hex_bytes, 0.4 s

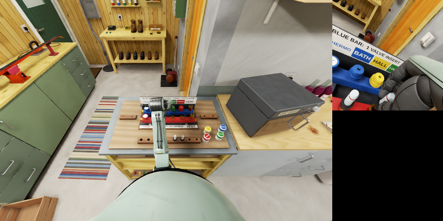R -15 650 549, 2 100 7, 33 -7 94, 7, tips 19 43 149, 31 67 150, 8 70 150, -13 50 71. Base. Head 7 49. Camera 1680, 0 75 66, 100 0 0

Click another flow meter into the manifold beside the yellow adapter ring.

80A7DB896800800800FFF800800800800800800800800800800800800800800800800800
